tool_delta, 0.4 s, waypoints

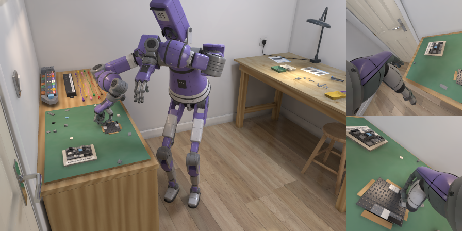R -370 741 1351, 1 100 -1, -93 1 -35, 4, tips 18 33 106, 19 59 108, 6 45 62, -10 43 55. L -143 516 1218, 0 100 0, 32 0 95, 96, tips 15 12 123, 21 -106 124, 4 -106 125, -13 -107 122. Base. Camera 766, 0 46 89, 100 0 0

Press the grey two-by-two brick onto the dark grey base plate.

R502500505500499501496t500504498i501495497m500499501r500499501 B500500500
